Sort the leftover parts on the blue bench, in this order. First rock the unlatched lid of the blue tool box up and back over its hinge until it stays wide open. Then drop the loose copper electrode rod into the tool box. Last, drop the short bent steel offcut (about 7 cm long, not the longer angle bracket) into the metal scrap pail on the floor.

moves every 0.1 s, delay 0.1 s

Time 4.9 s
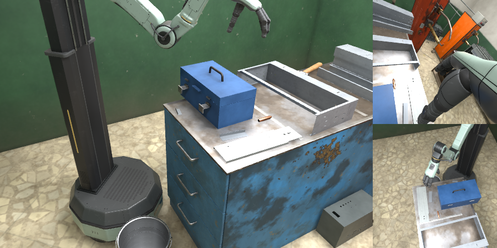C533 R562590560500600500596500470115t519487648i527625649m505626650r484626645e482601581

hold
R497501502500498498500t500503501i500496501m500496500r500496500
R492503505501495496500t500507501i500493501m500493500r500493500
R486506508502493493500t500510501i500491500m500490500r500490500
R482507510503490491500t500511500i500491500m500490500r500490500
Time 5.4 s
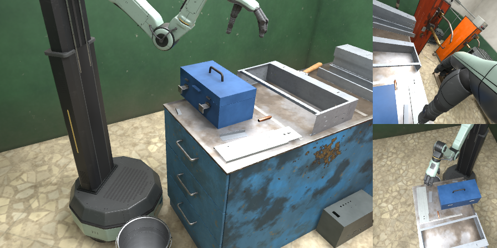C533 R560591562505600501597496475108t520493649i527619650m505620650r484621645e480603581

R479508512504488490500t500510500i500490500m500489500r500490500
R479509513504488489500t500505500i500495500m500495500r500495500
R479511514504487488500t500504500i500496500m500495500r500495500
R478510514504487489500t500503500i500499500m500499500r500496500
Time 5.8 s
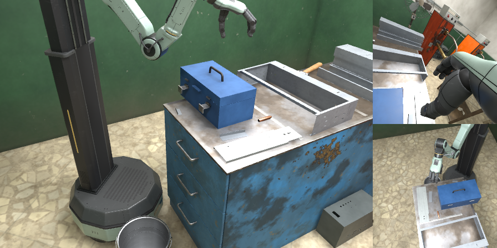C533 R552594568520598508598481492087t520503649i527609650m505610650r484610645e467614580

R478510513504487489500t500514500i500493500m500496500
R478511513504487489500t500502500i500498500m500498500
R478511514504487489500t500507500i500496500m500496500
R478511514504487489500t500495500i500502500m500499500
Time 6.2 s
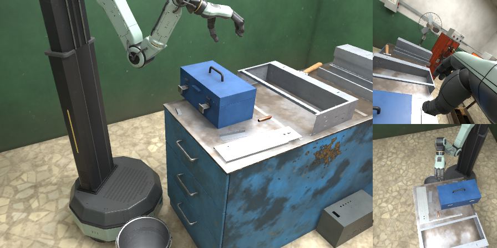C533 R542598574534592518593464510075t520511649i527604650m505606650r484606645e451623581

R478511514504487489500
R477511514504487489500m500501500
R477512514504487489500
R478512514504487489500
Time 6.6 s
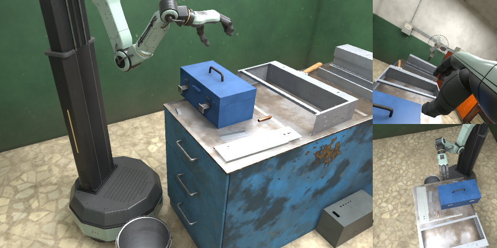C533 R533603581545584530582448525079t520507649i527606650m505605650r484606645e436630586

R478512515504487489500
R477513515503486489500
R474515517502486490500
R471517520501485492500
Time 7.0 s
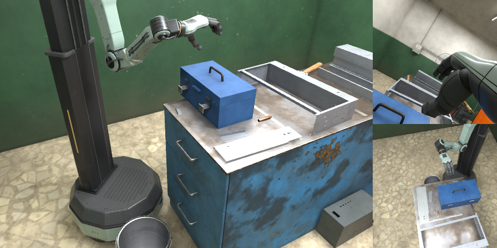C533 R523607588551574543565433537079t520507649i527606650m505606650r484606645e423634592

R471517522501485492500
R472517521501487493500
R476515518501489494500
R482512515501491495500
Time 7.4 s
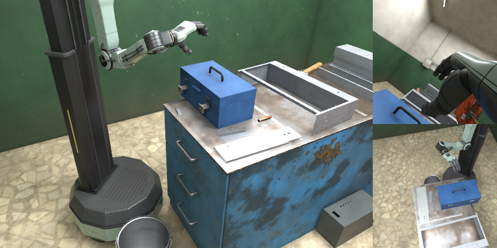C533 R510614597551567554548426547079t520507649i527606650m505606650r484606645e414635600

R489508509501494497500
hold
hold
R500500500
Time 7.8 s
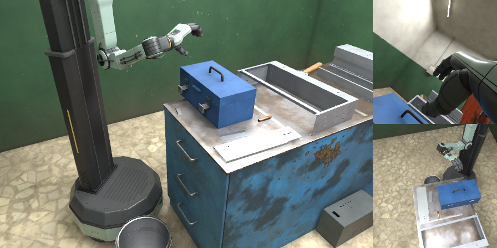C533 R506617600550564559541423549079t520507649i527606650m505606650r484606645e410635603

hold
hold
R500503500e500503500
R500509500e500509500
R500514500e500515500
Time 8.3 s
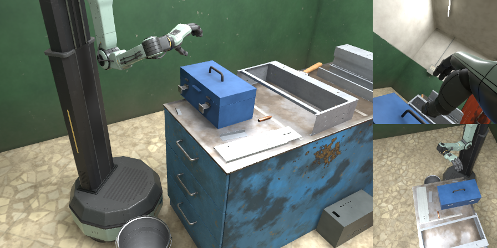C533 R506617601549564559541423549079t520507649i527606650m505606650r484606645e411636603

R500519500e500519500
R500523500e499521501
R500526500e499521501
R500524500e499520501
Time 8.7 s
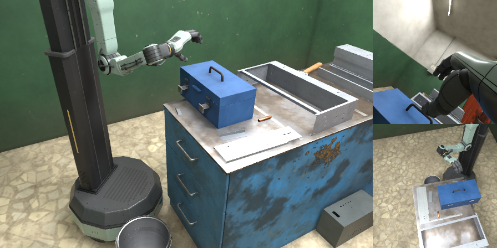C533 R506626601549564559541423549079t520507649i527606650m505606650r484606645e410643603

R500520500e500520500
R500519500e500520500
R500520500e500520500
R500519500e500520500
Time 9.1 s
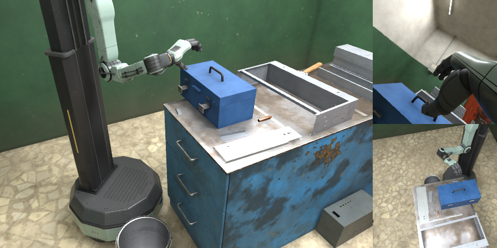C533 R506635601549564559541423549079t520507649i527606650m505606650r484606645e410652603

R500520500e500520500
R500520500e500520500
R500519500e500520500
R500519500e500520500
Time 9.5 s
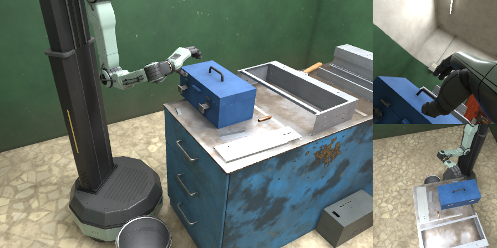C533 R506644601549564559541423549079t520507649i527606650m505606650r484606645e410661604

R500519500e500520500
R500520500e500520500
R500520500e500520500
R500519500e500520500
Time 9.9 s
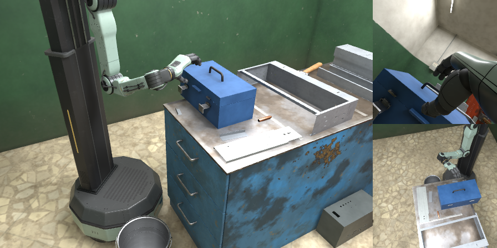C533 R506653601549564559541423549079t520507649i527606650m505606650r484606645e410670603

R500519500e500520500
R500519499e501520499
R500516500e501520499
R500510500e502516499
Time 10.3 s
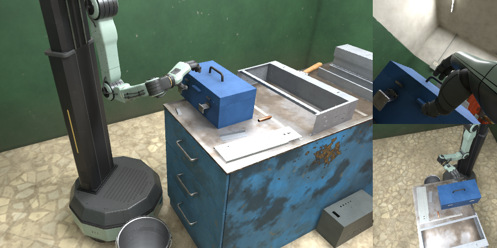C533 R506662600549564559541423549079t520507649i527606650m505606650r484606645e410679603

hold
hold
hold
hold
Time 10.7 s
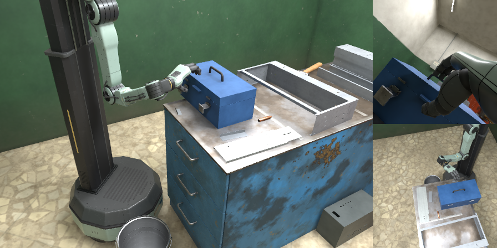C533 R506664600549564559541423549079t520507649i527606650m505606650r484606645e411683603

hold
R506508503
R511514506
R516515509
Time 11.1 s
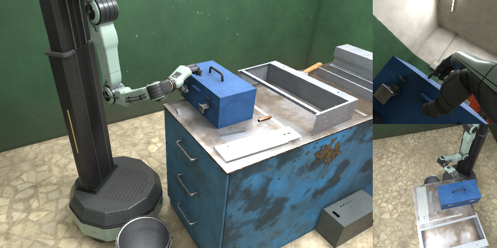C533 R507666601549564559541424549079t520507649i527606650m505606650r484606645e411683603

R518513511
R519509510
R517504509
R514500507
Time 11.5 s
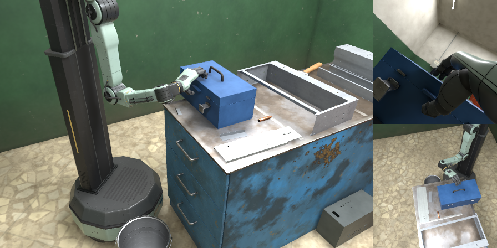C533 R515671606549564559541424549079t520507649i527606650m505606650r484606645e412683602

R510497505
R505492502
R501487500
R500483500500501500500
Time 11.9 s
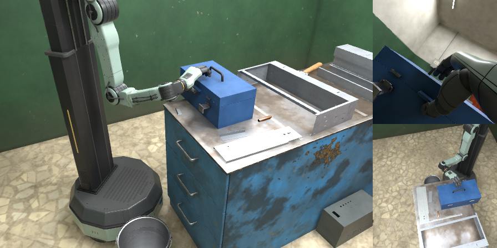C533 R519669608549565559542424549082t520505649i527606650m505606650r484606645e414683601

R501479501
R503475502500501500500t499504500
R505472503499502500500t499505500
R510467505498502501500t499506500
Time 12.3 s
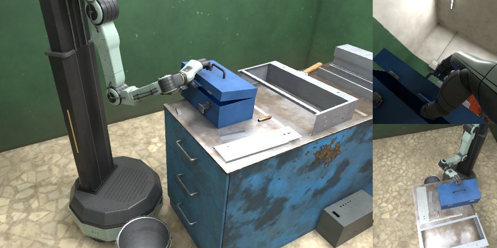C533 R520659608550565558542424549084t520503649i527606650m505606650r484606645e416683600

R515464508497502503500t499507500
R519464510497502503500
R523466512497502503500t499507500
R526468514496502503500
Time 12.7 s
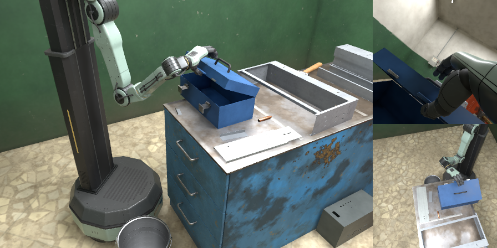C533 R526645612549569553547428551082t520505648i527606650m505606650r484606645e427681595

R529470516496502503500t498507500
R531474517495502505500
R533477518494503506500
R535481519493503506500t499504501
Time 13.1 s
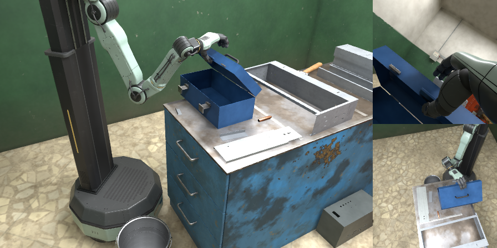C533 R539632618544577546554436554078t519508648i527606650m505606650r484606645e446675590

R536486520493502506500t500503501
R535491519493502507500t500502501
R534496518492503508500t501500500
R532500517492503507500
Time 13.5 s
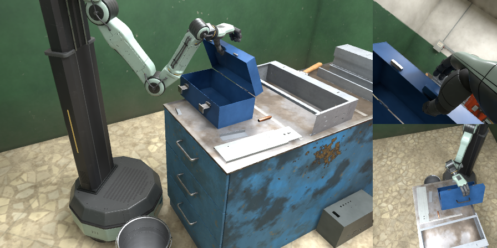C533 R554627627537586536563449559076t519511649i527606650m505606650r484606645e466665593

R529503515494502506500t501497500
R525504513496502504500t500496500
R523504511497502503500
R521505510497502501500i500499500
